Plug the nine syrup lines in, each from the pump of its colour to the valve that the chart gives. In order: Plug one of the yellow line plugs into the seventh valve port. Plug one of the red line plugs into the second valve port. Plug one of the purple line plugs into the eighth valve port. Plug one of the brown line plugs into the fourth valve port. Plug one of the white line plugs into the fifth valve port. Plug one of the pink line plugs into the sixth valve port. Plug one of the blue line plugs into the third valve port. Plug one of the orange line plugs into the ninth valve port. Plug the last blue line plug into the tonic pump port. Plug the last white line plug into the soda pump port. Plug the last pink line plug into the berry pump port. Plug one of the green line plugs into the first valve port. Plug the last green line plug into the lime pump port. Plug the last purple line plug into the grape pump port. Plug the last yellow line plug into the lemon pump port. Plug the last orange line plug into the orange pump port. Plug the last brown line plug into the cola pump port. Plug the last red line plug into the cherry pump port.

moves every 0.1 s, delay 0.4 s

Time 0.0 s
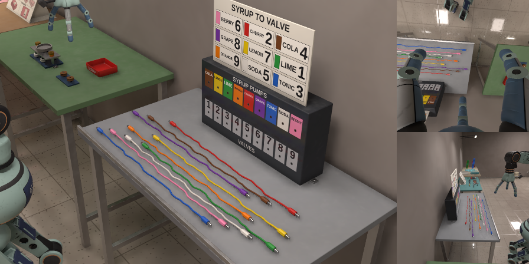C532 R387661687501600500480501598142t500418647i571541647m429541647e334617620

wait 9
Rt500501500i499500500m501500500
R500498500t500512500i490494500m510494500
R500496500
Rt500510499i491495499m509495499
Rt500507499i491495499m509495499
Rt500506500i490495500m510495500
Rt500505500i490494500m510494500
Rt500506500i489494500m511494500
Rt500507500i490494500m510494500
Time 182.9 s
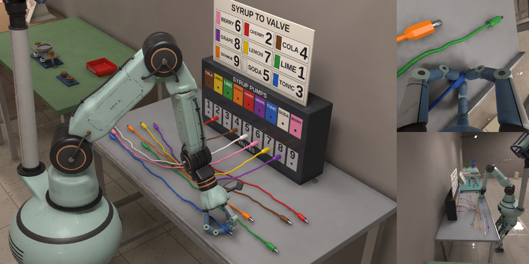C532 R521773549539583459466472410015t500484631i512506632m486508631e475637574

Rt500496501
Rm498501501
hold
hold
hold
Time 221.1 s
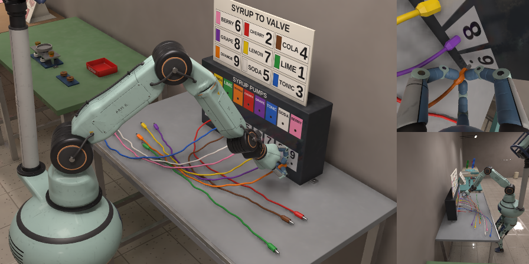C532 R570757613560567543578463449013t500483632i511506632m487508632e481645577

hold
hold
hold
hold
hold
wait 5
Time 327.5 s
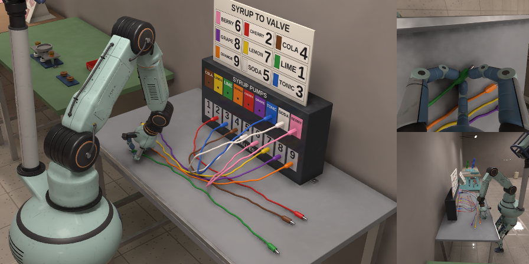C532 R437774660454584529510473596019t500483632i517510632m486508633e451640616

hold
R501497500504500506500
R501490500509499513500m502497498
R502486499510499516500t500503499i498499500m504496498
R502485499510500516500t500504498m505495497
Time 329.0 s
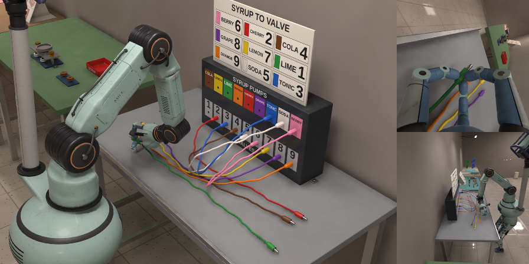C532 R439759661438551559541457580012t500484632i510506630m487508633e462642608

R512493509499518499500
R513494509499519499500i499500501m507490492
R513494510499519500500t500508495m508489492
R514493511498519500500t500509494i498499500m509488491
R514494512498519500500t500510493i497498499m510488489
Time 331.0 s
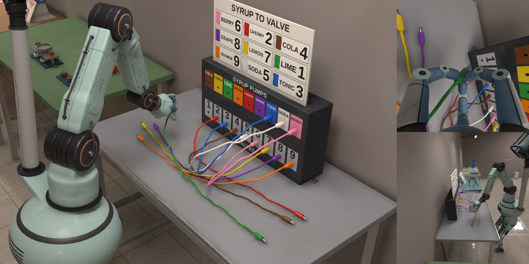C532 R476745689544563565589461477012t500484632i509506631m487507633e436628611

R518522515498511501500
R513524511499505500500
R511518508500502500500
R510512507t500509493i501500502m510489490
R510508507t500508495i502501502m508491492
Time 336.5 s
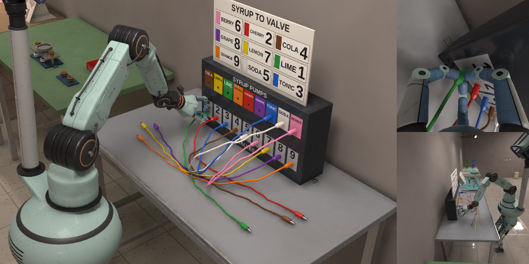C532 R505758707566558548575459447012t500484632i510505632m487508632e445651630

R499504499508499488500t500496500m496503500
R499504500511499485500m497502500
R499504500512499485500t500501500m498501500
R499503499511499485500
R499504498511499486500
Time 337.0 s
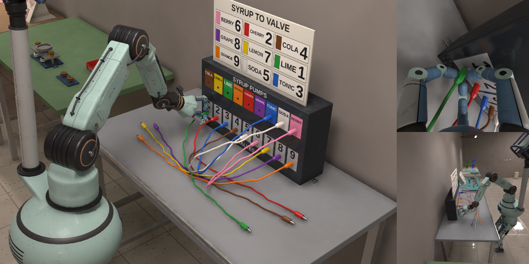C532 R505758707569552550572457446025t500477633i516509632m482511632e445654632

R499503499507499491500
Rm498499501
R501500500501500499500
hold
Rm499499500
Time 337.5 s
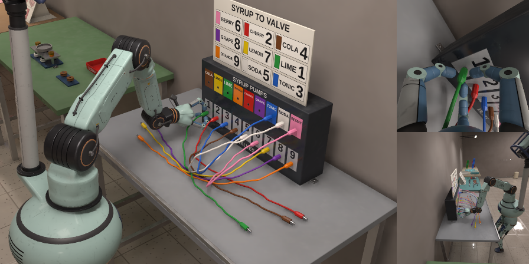C532 R504759707577523560562451438029t500477633i519511633m481512632e446665638

hold
Rm500499500
Rt500505500i496497500m504497500
R500501500m505497500
R500502500t500505500i496498500m505497500
Rt500504500i495498500m505497500
Rt500504500i495498500m505497500
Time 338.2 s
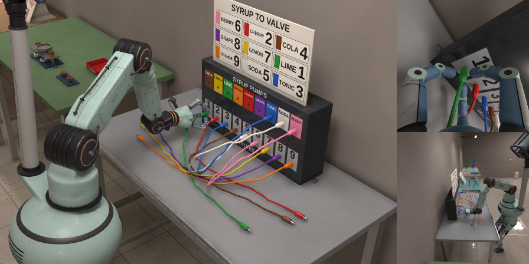C532 R504759707577521560561451438030t500477633i519511633m480512633e446665638

Rt500504500i495497500m505497500
R501501500t500504500i501500500m505497500
Rt500500499i499499499m502499499
Rt500504497i493496495m506496495
R502500501t500507494i487493491m510494491
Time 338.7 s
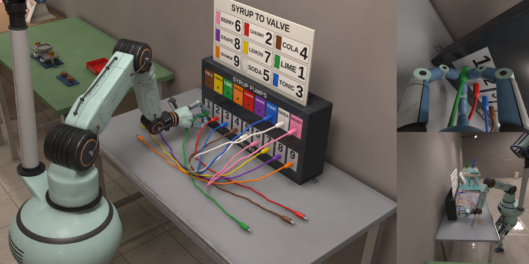C532 R504759707577521560561451438015t500485633i513508633m487508633e446666638

R503500502t500510493i485491489m513492489
R503501502i485491489
R504501503
R505501504
R506502504m513494491
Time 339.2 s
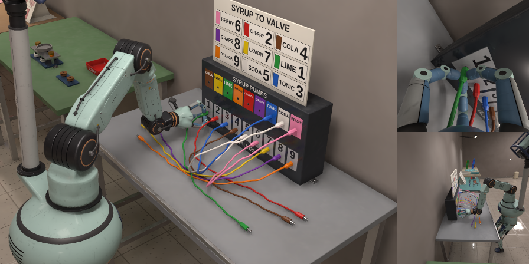C532 R504759707577520560561451438012t500486632i513508632m489506632e447666638

R506502504
R507502505
R508502506
R508502506
hold
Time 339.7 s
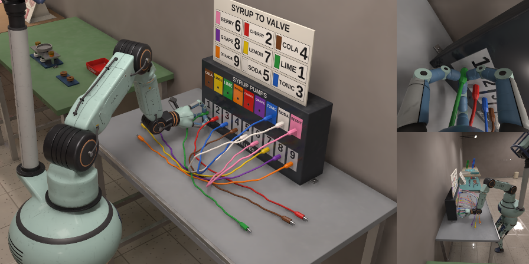C532 R505759707577520560561451438011t500486631i513508631m489506631e447666638

hold
R503502501t500506497i489494494m509495495
R500502499t500502499i497498499m503498499
Rt500499500i501501500m499500500
R501501500t500497499i502502499m497501499
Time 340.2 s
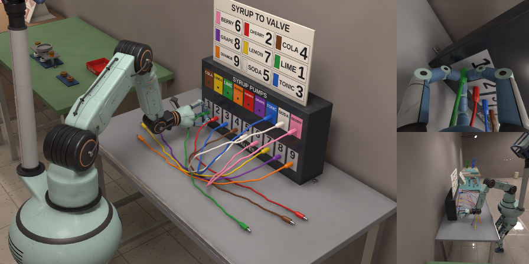C532 R506759708577520560561451438011t500486631i513508631m489506631e447667638

R499497499t500495500i504503499m494503499
R497491497t500492501i506504500m491505500
R493484495i504502501m494504501
R490480492
R485477488t500499500m498502501
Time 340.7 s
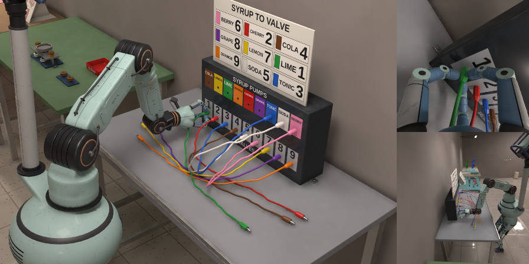C532 R505759708577521560561451438018t500483631i515509631m487507631e447666638

R482475483500501500500m498502501
R491476473499506502500m499501501
R503477462497512505500
R509477458496514506500
R510477457496515506500
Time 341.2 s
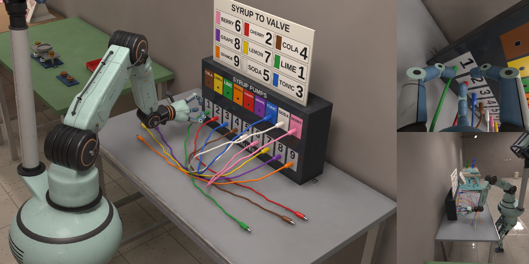C532 R499748702577521560561451438030t500477632i520511632m480511632e442654633

R509477457497515507500
R509478457497515507500
R510478457497515507500
R511477457498515507500
R510477458498515507500
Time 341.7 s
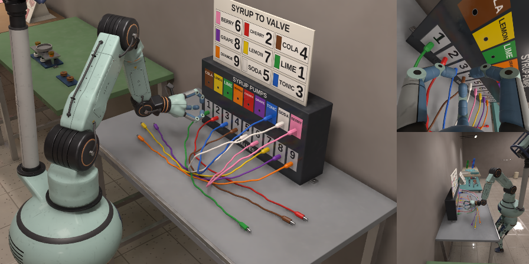C532 R503736680586532539550453427030t500477632i520511632m480512633e438637620

R510477457499515507500
R510477457499515507500
R511477457499514507500
R511477457500515507500
R511479456500515508500
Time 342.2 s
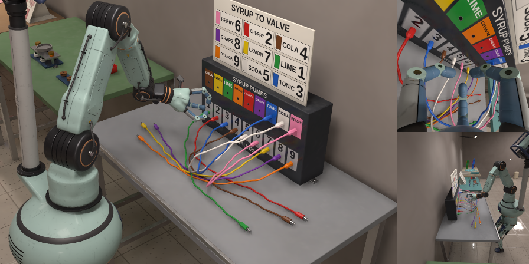C532 R508724655589544514535456418030t500477632i520511632m480512633e434623603

R511487456500515508500
R512495454501515507500
R512507455501515507500
R512516456501515507500
R512522457501515507500
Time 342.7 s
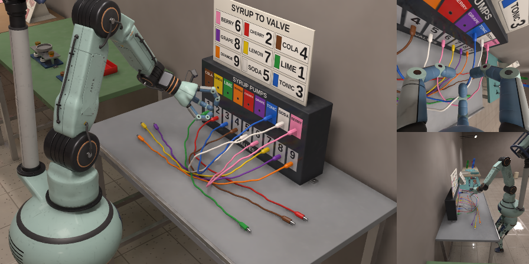C532 R513714631582556491518459410030t500477632i520511632m480512633e430615586

R511524458502515507500
R510525459503514506500
R511525459503514506500
R511524459503514506500
R511525459503514506500
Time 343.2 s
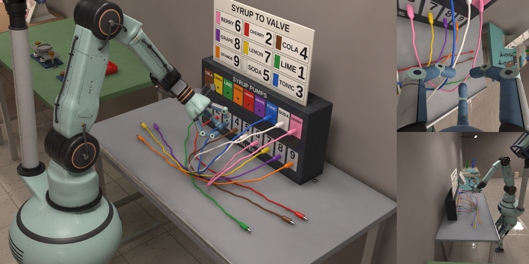C532 R519722606569567472498463407030t500477632i520511632m480512633e435615583

R510525459504514506500
R511525459504514505500
R511525459504514505500
R510527460505513505500
R510530463505513504500
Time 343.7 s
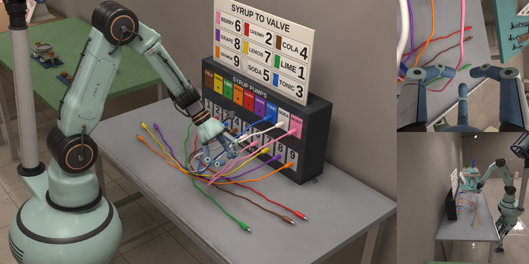C532 R524737583552576461477468408030t500477632i519511632m480512633e446619582

R509533467504511504500
R506531478502506502500
R503529487
R501522495
R500516499
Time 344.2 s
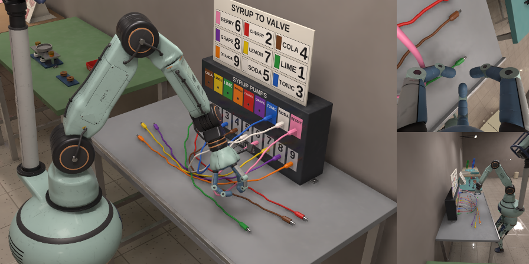C532 R529753562534584457458473413030t500477632i520511632m480512633e462627578

R500512500500500500500
R500509500
R500504500
hold
hold
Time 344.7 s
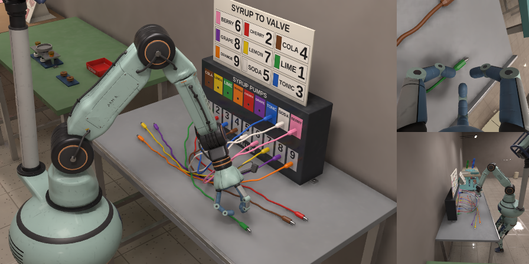C532 R530764559533584457457473414030t500477632i519511632m480512633e470634578

hold
hold
hold
hold
hold
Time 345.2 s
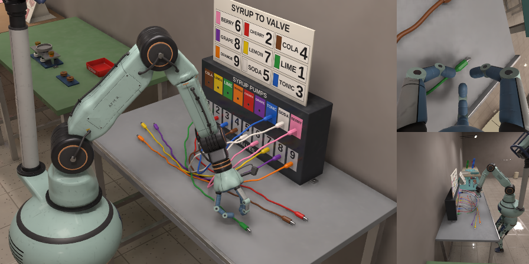C532 R530765559533584457457473414030t500477632i519511632m480512633e471635578

hold
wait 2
R503505496
R506509493
R507511492
R506510493
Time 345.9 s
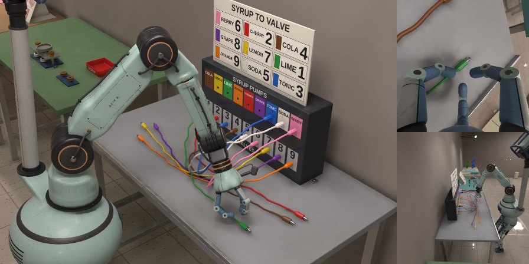C532 R530765559533584457457473414030t500477632i519511632m480512633e471635578

R505510495
R503509497
R501508498500501500500
R501506499
R501505500
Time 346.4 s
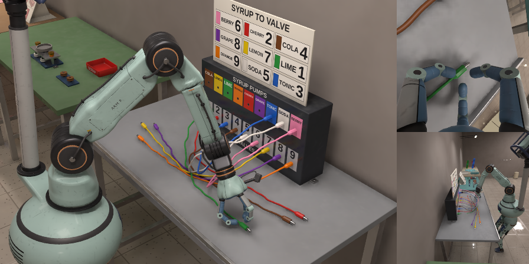C532 R533771555533584457456473414030t500477632i520511632m480512633e476639577

R500504500
hold
hold
hold
R500500501t500505500i496498500m504497500
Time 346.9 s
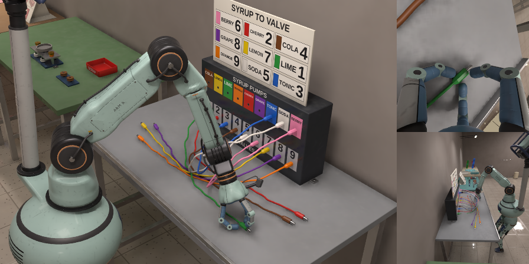C532 R534774555533584457456473414030t500477632i520511632m480512633e478642577

R500500502
R500501502i496498500m504497500
R500502501t500503500i496498500m504498500
R500502500t500503500i500500501m504498500
R500503500t500504500m504498500
Rt500500499i498499499m501499499
R500504500t500501498i495497498m503497497
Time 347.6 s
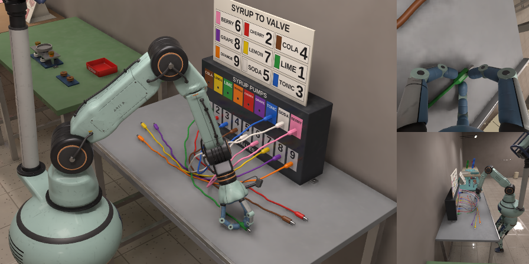C532 R534774555533584457456473414021t500482632i516510632m484509633e478642578

Ri494497497m503497497
hold
Ri494498498
Rt500502499i495498499
hold
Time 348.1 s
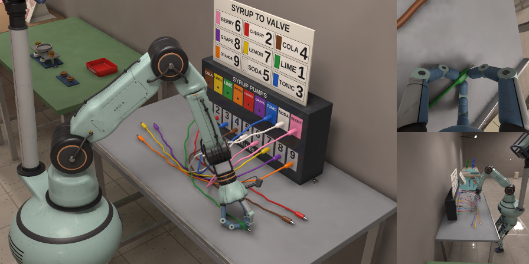C532 R534774555533584456456473415019t500483632i517509632m487508632e478642578

hold
R499497500494500496500i497499501
R498491500487500491500
R499486501484500488500t500503498i498499500m503496498
R499484502484500488500t500504498i498498499m504496497
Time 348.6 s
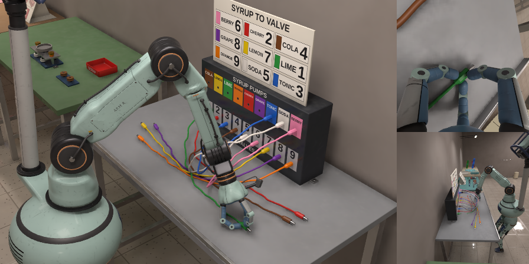C532 R534774555533584456456473415017t500483632i515509630m487508632e478642578

R499484501485500489500t500505498i498498499m505495497
R498483501486499489500i497498499m506495496
R498473504490495492500t500506497i497498499m507494495
R497463509494489496500m507493494
R495458516498486499500t500507496m508492494
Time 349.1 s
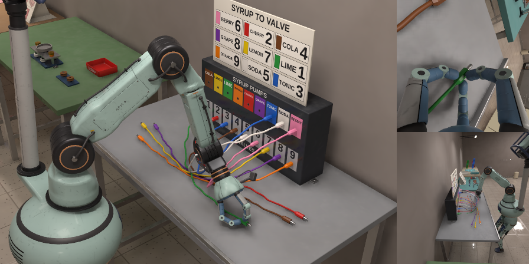C532 R533768555546564439450462422014t500483632i512507631m487508632e478645587

R494461524501485501500i497498499
R493464531501484502500m508491493
R492468536501484502500t500508495i496498498m509490492
R492471537501484502500t500509494i495497497m510489490
R492472539501484502500t500510494i491495493m513492490
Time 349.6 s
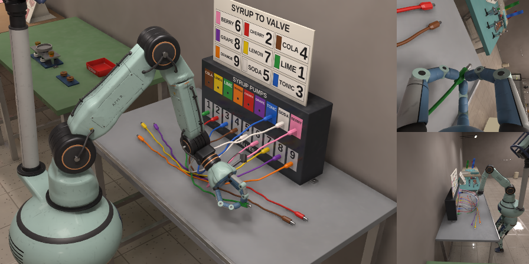C532 R532750561562552442460458419013t500484632i510506630m488508632e465632587

R492473540502484502500
R492474539502484502500i492496495
R492473540501484503500
R492473540501484503500
R493473540501484502500t500510494i499499502
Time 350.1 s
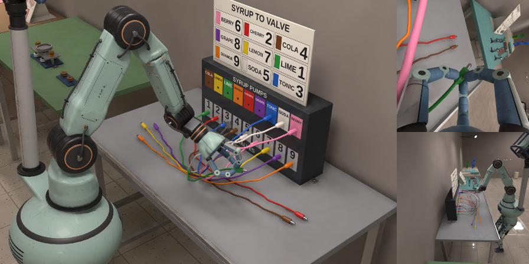C532 R528733582575556464487459410011t500484632i508505628m488508633e446619584

R493473541501484502500
R492477542501484503500
R492481543500483503500
R492488545500483502500
R492494547500484502500
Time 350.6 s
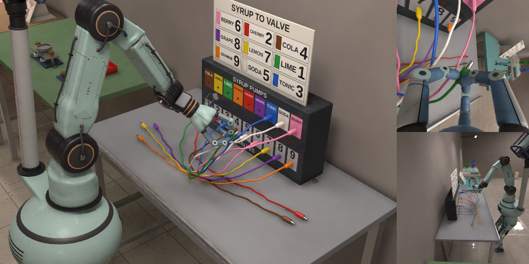C532 R524718604580559488517460410004t500485633i501501623m494511632e430613577

R492499548500484503500
R492502549500483503500
R492505547500484502500
R491506548500484502500
R491507548500483503500
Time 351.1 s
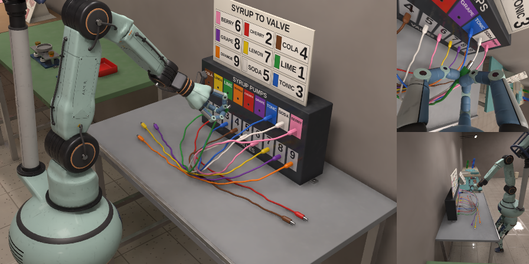C532 R519711630577563511544461419004t500485633i501501623m494511632e428612577

R492507547500484503500
R492507547500485502500
R492509546499487502500t500510493i501501503m507488492
R494513538500492501500
R497517530
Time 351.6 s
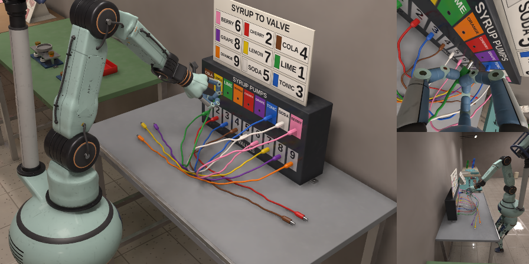C532 R514714656567567533568463437004t500485633i501501623m494511631e432615586

R502516520500499500500
R507512512t500508494i502501503m505489493
R509507508t500507495i503502504m503489494
R509504506
R507502505
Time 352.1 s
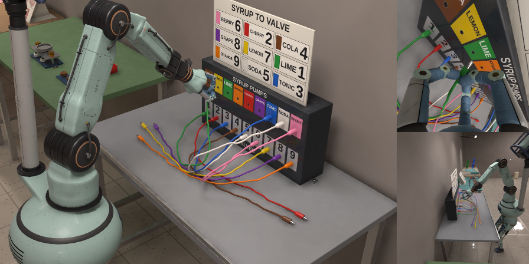C532 R511721677560569541577464448004t500485633i501501623m494511632e438621597

R506500504
R504500503
R503500502
hold
hold
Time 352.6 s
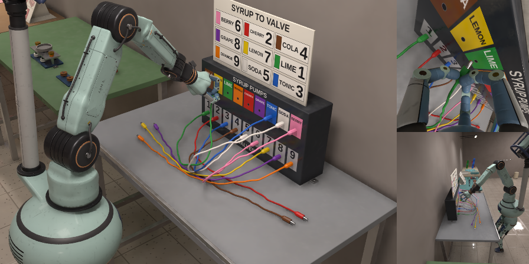C532 R515724681560569542578463449004t500485633i501501623m494511632e441624601

hold
R495497497
R490495492
R489493487500501500500
R491492481500504501500
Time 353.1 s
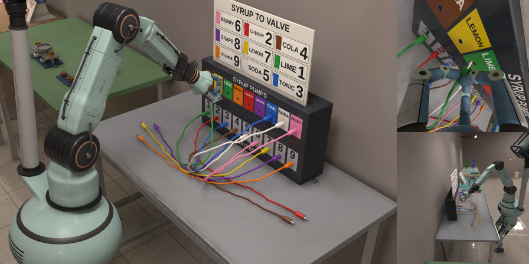C532 R517724682560569542578463449004t500485633i501501623m494511632e442625601

R497492472500508501500
R504491463500511501500
R507490459499513501500
R508490459499514501500t500508495i501501503m505488493
R508491458499514502500t500509494i500500502m506488492
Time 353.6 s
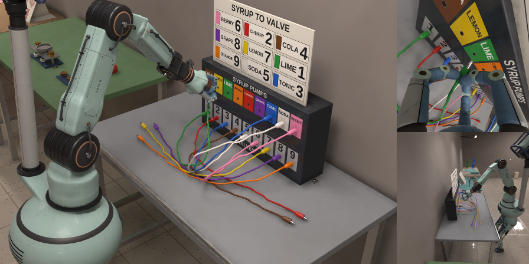C532 R512720673562569538575464444004t500485633i501501623m494511632e437620595

R507490458499514502500m506487491
R508490457499515501500
R508491459499514501500
R508493459499514501500
R508494458499514501500
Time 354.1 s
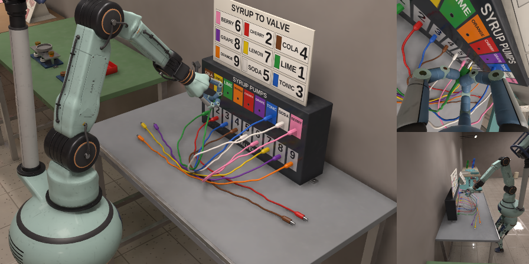C532 R517715650568571522559465427004t500485633i501501623m494511632e432615584

R508497457500514501500
R508501458500514501500
R508507459499514502500i502501503m504488493
R508511460499514502500i501501502m506487492
R508516461500515501500i500500502m506487491
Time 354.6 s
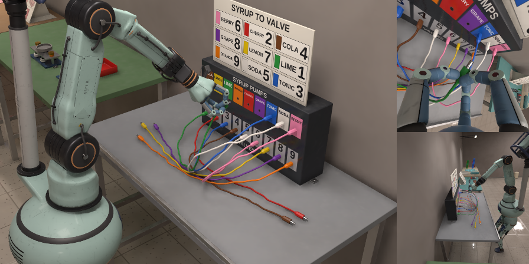C532 R521711626570572504540466415004t500485633i501501623m494511632e428612577

R507520463500514501500i501501502m505488492
R507523464500513501500i500500502m506487491
R507523464500514501500
R507525464500514501500
R507524465500514501500
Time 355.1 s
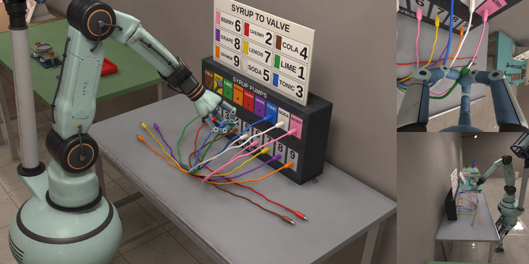C532 R525718604566574486517467407004t500485633i501501623m494511632e431613576

R507524465500513501500
R507524465500513501500
R507524465500514501500
R507525464500514501500t500511494i500500503m507488492
R507526465500514501500t500510495i502501504m506489493
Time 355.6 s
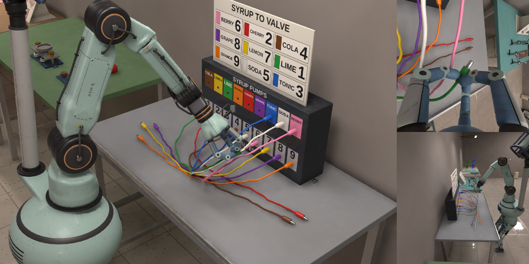C532 R528731584559575470494468406004t500485633i501501623m494511632e442617578

R507527468501514501500t500511494i501500503m507488492
R506531472501513501500t500512492i499499501m509487490
R505536476500513501500t500512492i498499501m510487489
R504538481500512501500t500511493i499499502m509487491
R503539485501509500500i501500503m507488492
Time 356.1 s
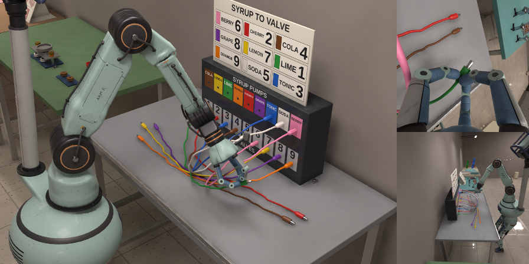C532 R532745565548577457470469410003t500485634i501501624m494511633e457624578

R502535491500505500500m508487490
R501529496t500512491i500500501m510486488
R500522499500500500500t500510493i502501503m508487490
R500515499t500509494i503502504m506488492
R500508499
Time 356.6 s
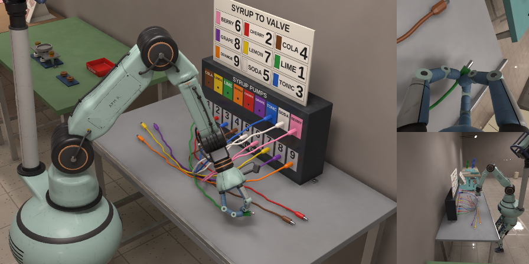C532 R534765555538578450454469417002t500486634i500500624m494511634e474638579

hold
hold
hold
Rt500505497i501501502m504494496
Rt500499500i499500500m501500500
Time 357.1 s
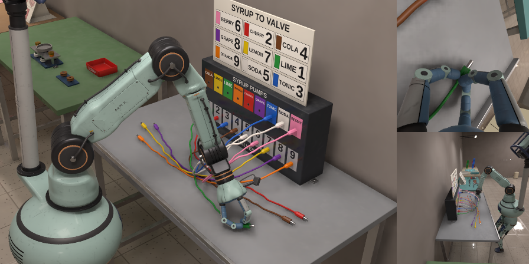C532 R534773554538578450454469417002t500486634i500500624m494511634e478643580

Rt500498500i502501500m498501500
Rt500495500i504502500m496502500
Rt500490500i512507503m488504499
Rt500493499i515508506m488502499
Ri514508506m490499499
Rt500500499i509505505
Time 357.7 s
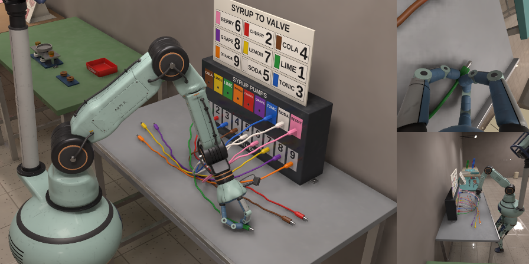C532 R534773554538578450454469417004t500484634i501501624m494512634e478643580

Ri505503503m498498500
Ri503502502
hold
hold
hold
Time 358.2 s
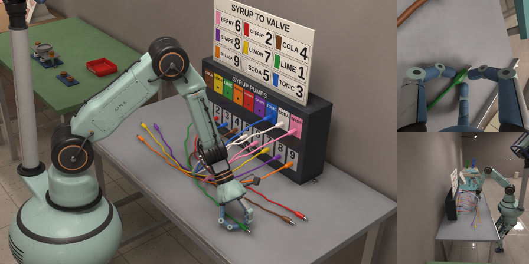C532 R534773554538578450454469417028t500477633i517510631m481513633e478643580

hold
R500498500
R500494500
R500490500
R500487500
R498482503502500501500
R494475509505500503500
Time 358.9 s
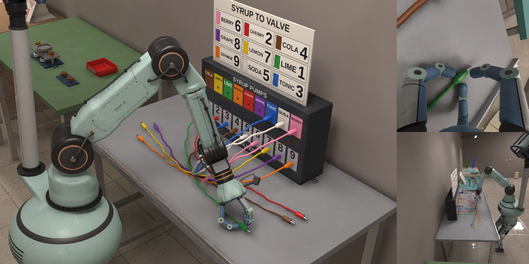C532 R534771554538578450454469417030t500477633i519511632m480512633e478642580

R492481511506500504500
R493497509504500504500
R496508506503500503500
R498511503
R499507501
